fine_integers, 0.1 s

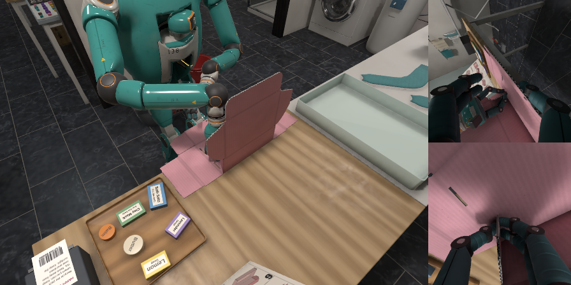R 581 -185 819, 17 -8 -98, 54 84 3, 0, tips 0 -8 144, 12 5 144, -12 5 145. L 408 -138 843, 54 -75 -38, 13 52 -84, 62, tips 0 42 146, 12 -38 146, -12 -37 147. Base. Camera 956 -532 1480, -50 43 -75, 67 75 -2
58084,-18469,81940,8344,28314,-429,0,0,-848,14407,1151,453,14394,-1151,502,14524,40817,-13797,84287,-2307,22173,-12917,6208,0,4171,14586,1152,-3756,14644,-1151,-3739,14658,0,0,0

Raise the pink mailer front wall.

57929,-18463,80768,8327,28400,-457,0,0,2135,12485,1151,-1637,13262,-1152,-1831,13211,41601,-16168,86626,-1945,22266,-11426,4904,0,3770,14486,1152,-3749,14628,-1151,-3731,14632,3,-3,-1
